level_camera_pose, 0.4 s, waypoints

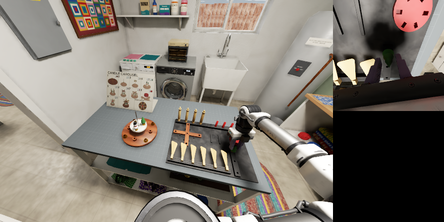R 381 556 331, 1 98 -20, 100 0 5, 34. Base. Camera 1441, 0 66 75, 100 0 0
R595639333501598480600500505034 B500500500

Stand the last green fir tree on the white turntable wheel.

R595639333501598480600500505000
